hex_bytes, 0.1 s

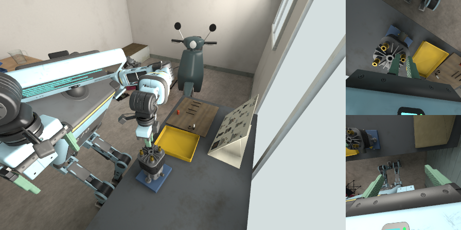R -291 358 204, 0 100 0, -33 0 -95, 110. L -96 524 411, 0 100 0, 17 0 99, 19. Base. Camera 1484, 0 67 74, 100 0 0

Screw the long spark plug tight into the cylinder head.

8008008008008008000007CA8567B87FD801795D31800800800
